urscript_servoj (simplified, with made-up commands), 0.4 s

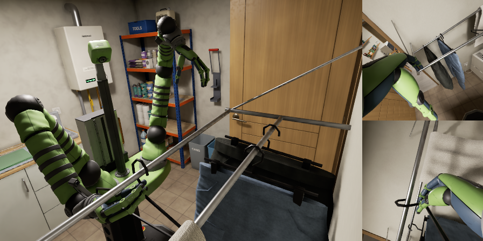R joints -15 0 -38 136 -39 -70 111, 574 -331 1377, 61 68 41, 75 -67 0, 3, tips 15 31 147, 23 52 144, 6 47 143. L joints -44 1 6 74 -40 91 38, 426 116 1542, 0 0 -100, -100 0 0, 118, tips 15 27 141, 23 -110 144, 6 -110 144. Torso joints 535. Camera 941 -600 1723, -58 72 -37, 80 60 -8
right: servoj([-0.2660, -0.0010, -0.6619, 2.3766, -0.6765, -1.2186, 1.9424])
right: rq_move(248)
right: set_thumb([0.015, 0.031, 0.147])
right: set_index([0.023, 0.052, 0.144])
right: set_middle([0.006, 0.047, 0.143])
left: servoj([-0.7714, 0.0225, 0.1008, 1.2937, -0.6931, 1.5878, 0.6551])
left: rq_move(0)
left: set_thumb([0.015, 0.027, 0.141])
left: set_index([0.023, -0.110, 0.144])
left: set_middle([0.006, -0.110, 0.144])
set_torso([0.535])

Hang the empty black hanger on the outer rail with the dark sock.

right: servoj([-0.2440, 0.0615, -0.6751, 2.3922, -0.6743, -1.3019, 1.9420])
right: rq_move(255)
right: set_thumb([0.015, 0.034, 0.147])
right: set_index([0.022, 0.048, 0.143])
right: set_middle([0.006, 0.046, 0.142])
